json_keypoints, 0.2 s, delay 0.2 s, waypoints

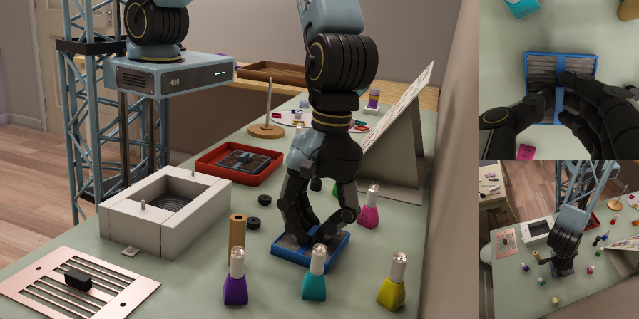R 698 -297 44, -2 -1 -100, -100 -4 2, 11, tips 0 -18 176, 30 8 178, 0 16 178, -30 10 178. Camera 921 -913 407, -49 79 -36, 84 54 6
{"arm": {"points": [699.6, -296.1, 163.9, 713.2, -296.1, 43.7, 682.1, -297.5, 44.2], "thumb": [0.0, -18.1, 175.6], "index": [30.3, 7.9, 178.4], "middle": [0.0, 16.3, 178.3], "ring": [-30.3, 10.3, 177.8]}}

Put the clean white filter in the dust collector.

{"arm": {"points": [700.3, -296.2, 163.0, 708.2, -296.4, 42.8, 688.2, -297.3, 43.2], "thumb": [0.0, -2.6, 169.3], "index": [30.3, -0.9, 174.2], "middle": [0.0, 7.1, 175.2], "ring": [-30.3, 3.1, 174.6]}}
